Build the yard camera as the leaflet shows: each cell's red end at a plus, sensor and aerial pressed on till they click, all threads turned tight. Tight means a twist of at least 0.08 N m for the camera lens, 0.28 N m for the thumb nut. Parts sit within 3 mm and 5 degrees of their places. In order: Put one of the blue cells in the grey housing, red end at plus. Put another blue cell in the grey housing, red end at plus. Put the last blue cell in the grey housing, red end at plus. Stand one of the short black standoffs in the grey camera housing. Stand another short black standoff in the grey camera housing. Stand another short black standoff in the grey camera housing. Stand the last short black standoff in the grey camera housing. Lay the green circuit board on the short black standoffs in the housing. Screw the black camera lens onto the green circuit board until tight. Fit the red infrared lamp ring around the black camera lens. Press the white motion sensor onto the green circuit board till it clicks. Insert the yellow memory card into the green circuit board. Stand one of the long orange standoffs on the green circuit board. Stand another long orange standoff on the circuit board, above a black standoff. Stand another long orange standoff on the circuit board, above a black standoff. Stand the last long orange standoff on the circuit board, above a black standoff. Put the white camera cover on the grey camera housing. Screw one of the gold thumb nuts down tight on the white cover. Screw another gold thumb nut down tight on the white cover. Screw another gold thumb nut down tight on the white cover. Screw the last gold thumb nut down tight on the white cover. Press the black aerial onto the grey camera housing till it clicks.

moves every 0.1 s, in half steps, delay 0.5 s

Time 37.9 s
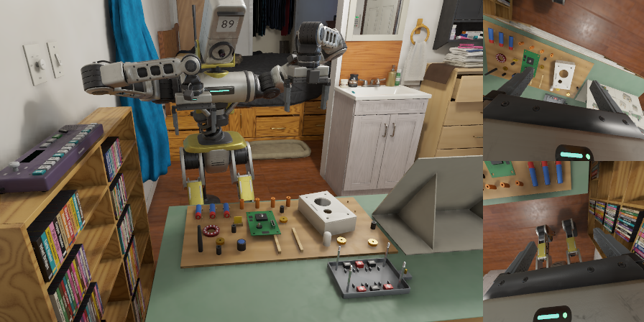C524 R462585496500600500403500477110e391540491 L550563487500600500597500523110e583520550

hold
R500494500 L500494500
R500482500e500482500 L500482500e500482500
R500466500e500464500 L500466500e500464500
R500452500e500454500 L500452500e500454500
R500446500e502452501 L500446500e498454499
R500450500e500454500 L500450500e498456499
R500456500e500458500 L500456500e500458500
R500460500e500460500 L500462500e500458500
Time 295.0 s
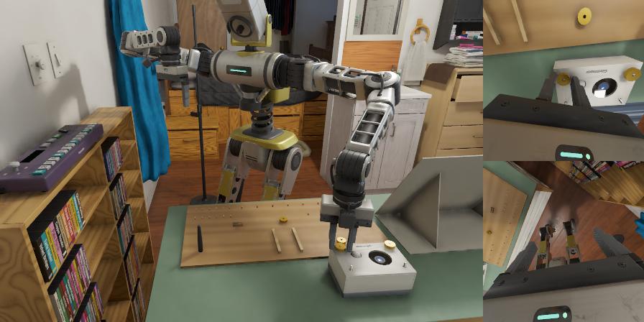C524 R442565518500600500422500562110e394519571 L561626401500600500597500478030e595543458

L500500500500380500500
L500500500500380500500
L500500500500380500500e499494497
L500500500500380500500
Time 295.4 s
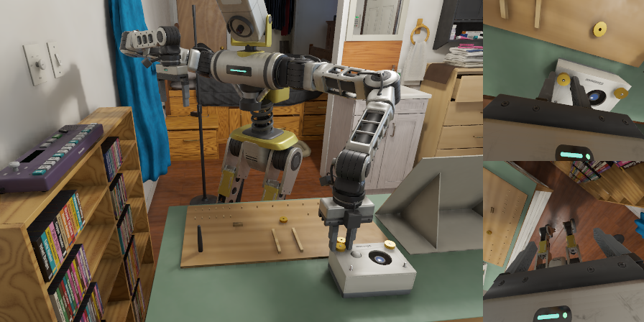C524 R442565518500600500422500562110e394519571 L561626401500600500594500534030e595542457

L500500500500380500500
L502500501500380500500
L500500500500380500500
L500500500500380500500
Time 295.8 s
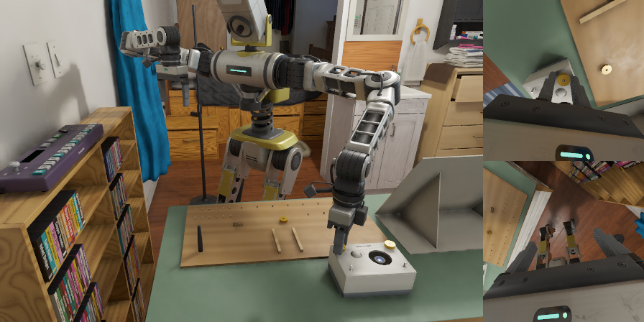C524 R442565518500600500422500562110e394519571 L561626401500600500533500595030e594542457

Re502500501 L500500500500380500500e497494498
L500500500500380500500
L498498499500380500500
L502500501501380498500
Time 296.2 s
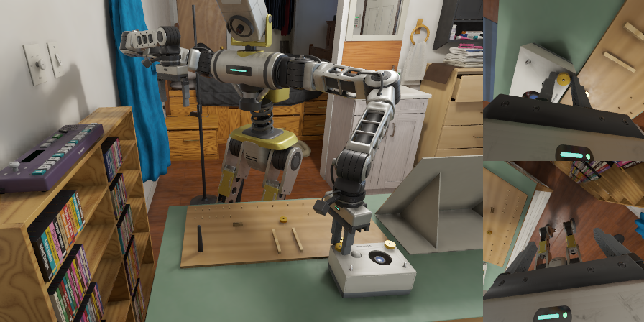C524 R442565518500600500422500562110e394519571 L561626401500600500457500590030e595542457

L500500500501380498500
L500500500500380500500
L500500500498378499500
L500500500500382500500e501494498
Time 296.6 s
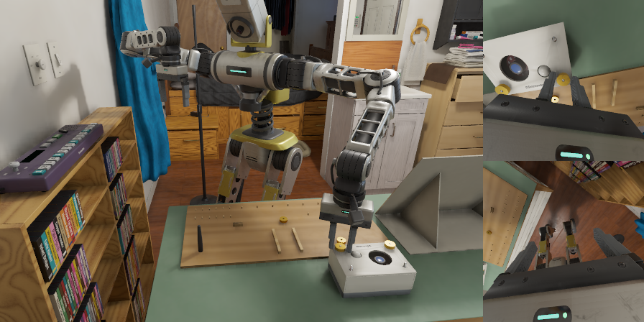C524 R442565518500600500422500562110e394519572 L561626400499600500403499523030e594541457

L500500500500404500500
L500500500500430500500
L500502500500460500500
L500500500500482500491
